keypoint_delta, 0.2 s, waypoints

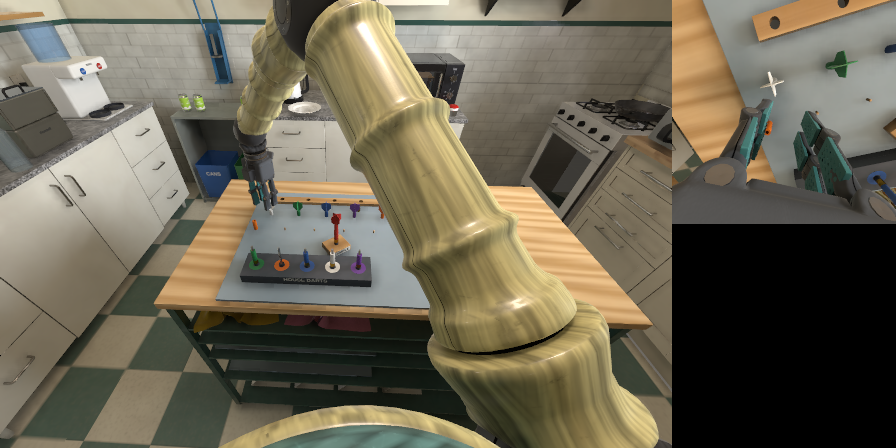R -232 525 723, 0 100 -2, 83 -1 -56, 40. Base. Head -23 41. Camera 635, 0 66 75, 100 0 0

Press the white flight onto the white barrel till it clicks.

R499507545507499511492500493 B500500500
